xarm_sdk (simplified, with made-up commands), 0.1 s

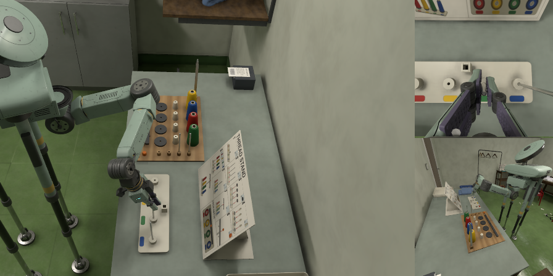R 459 -460 922, 38 -15 -91, -35 -94 0, 7. Base. Camera 230 -1210 2187, 33 58 -74, 91 -41 8
arm.set_servo_cartesian([458.7, -460.5, 922.5, 179.9, -24.1, -20.6])
arm.set_gripper_position(50)
base.move(0.0, 0.0, 0.0)

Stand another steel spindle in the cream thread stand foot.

arm.set_servo_cartesian([458.9, -460.5, 922.0, 180.0, -24.0, -20.7])
arm.set_gripper_position(146)
base.move(-0.1, 0.1, 0.0)
